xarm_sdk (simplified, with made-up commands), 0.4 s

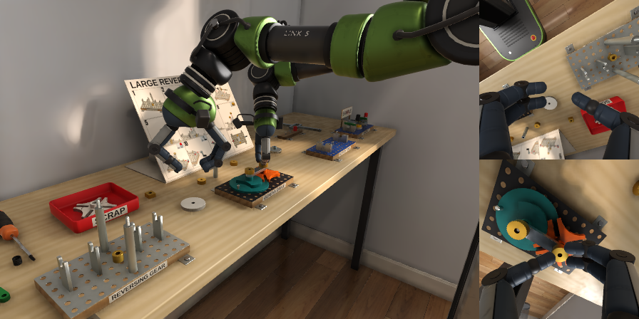R 425 -33 860, 0 -1 -100, 63 -78 0, 12, tips 0 -14 126, 12 15 130, -12 16 131. L 379 274 949, 0 -1 -100, 55 83 -1, 34, tips 0 26 129, 12 -25 131, -12 -24 130. Base. Camera -21 654 1177, 57 -74 -35, -79 -62 2
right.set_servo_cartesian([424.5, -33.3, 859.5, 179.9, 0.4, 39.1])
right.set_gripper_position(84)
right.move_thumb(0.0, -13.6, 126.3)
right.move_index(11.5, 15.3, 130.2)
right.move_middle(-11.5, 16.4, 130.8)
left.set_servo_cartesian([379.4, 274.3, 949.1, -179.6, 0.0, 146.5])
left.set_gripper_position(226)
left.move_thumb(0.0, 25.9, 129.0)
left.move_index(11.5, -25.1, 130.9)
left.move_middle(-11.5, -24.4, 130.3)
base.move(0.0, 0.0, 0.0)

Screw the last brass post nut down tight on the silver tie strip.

right.set_servo_cartesian([424.4, -33.1, 859.9, 179.8, 0.4, 39.1])
right.set_gripper_position(169)
right.move_thumb(0.0, -21.4, 127.4)
right.move_index(11.5, 23.0, 130.4)
right.move_middle(-11.5, 23.6, 131.0)
left.set_servo_cartesian([379.3, 274.3, 948.9, -179.7, 0.0, 146.5])
left.set_gripper_position(224)
left.move_thumb(0.0, 26.0, 129.0)
left.move_index(11.5, -25.0, 131.0)
left.move_middle(-11.5, -23.8, 129.6)
